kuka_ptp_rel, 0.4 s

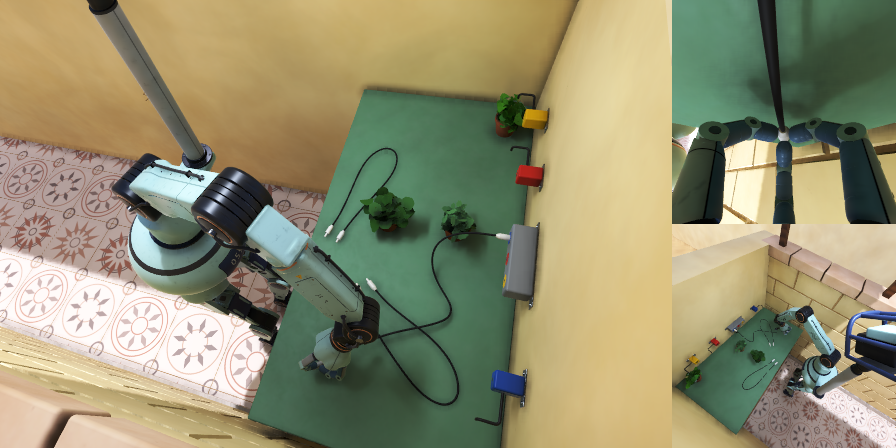R joints 16 53 89 -31 58 88, 415 -240 31, -44 -35 -83, 21 -94 28, 12, tips 0 -16 132, 12 8 132, -11 6 131. Torso joints 314. Base. Camera 651 -341 1043, -26 42 -87, 95 28 -15

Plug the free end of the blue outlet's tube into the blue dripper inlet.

PTP_REL {A1 0.22, A2 -2.39, A3 1.41, A4 -0.02, A5 -0.03, A6 0.08}
GRIP(0.0)
SET_index({index_x -0.4, index_y -0.9, index_z -0.1})
